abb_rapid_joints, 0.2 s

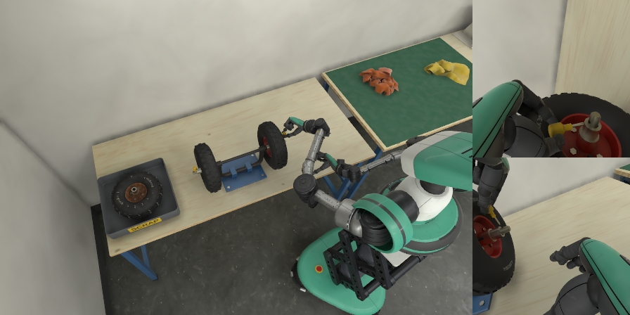R joints 40 32 -84 112 -21 -71 153, 448 31 138, 51 64 -57, 78 -63 -2, 94, tips 15 -9 124, 21 99 126, 4 102 125, -13 103 122, -27 99 105. L joints 66 12 -72 74 8 -82 21, 634 77 229, 26 66 -71, -93 37 0, 5, tips 16 -32 124, 16 -59 126, 6 -45 63, -10 -43 55, -22 -42 50. Torso joints 348. Base. Camera -38 780 1462, 47 -28 -84, -55 -84 -2
T_ROB_R: MoveAbsJ [40.4,32.3,-84.5,112.3,-20.8,-71.0,153.0], vmax, fine, tool0;
T_ROB_R: g_MoveTo 94.2;
T_ROB_R: Set_thumb [15.0,-8.5,124.1];
T_ROB_R: Set_index [20.7,98.9,126.3];
T_ROB_R: Set_middle [3.7,102.4,125.4];
T_ROB_R: Set_ring [-12.8,103.2,122.0];
T_ROB_R: Set_little [-27.4,98.5,105.3];
T_ROB_L: MoveAbsJ [66.0,12.4,-72.1,73.6,7.8,-81.8,21.3], vmax, fine, tool0;
T_ROB_L: g_MoveTo 5.0;
T_ROB_L: Set_thumb [15.5,-32.2,124.0];
T_ROB_L: Set_index [15.9,-59.3,125.7];
T_ROB_L: Set_middle [6.4,-45.0,62.6];
T_ROB_L: Set_ring [-9.9,-43.3,55.2];
T_ROB_L: Set_little [-22.0,-41.6,50.4];
Set_torso [348.5];
Set_base [0.0,0.0,0.0];

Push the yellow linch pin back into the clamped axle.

T_ROB_R: g_MoveTo 94.0;
T_ROB_R: Set_thumb [15.1,-8.7,124.7];
T_ROB_R: Set_index [20.7,102.3,125.0];
T_ROB_R: Set_middle [3.5,103.1,124.7];
T_ROB_R: Set_ring [-12.8,103.5,122.0];
T_ROB_R: Set_little [-28.3,101.6,103.3];
T_ROB_L: MoveAbsJ [65.6,12.3,-72.3,73.2,7.4,-81.3,21.6], vmax, fine, tool0;
T_ROB_L: g_MoveTo 0.0;
T_ROB_L: Set_thumb [17.2,-44.6,120.2];
T_ROB_L: Set_index [17.6,-47.8,121.8];
T_ROB_L: Set_ring [-10.1,-43.1,55.4];
T_ROB_L: Set_little [-21.5,-41.6,50.8];
Set_base [0.0,0.1,0.0];
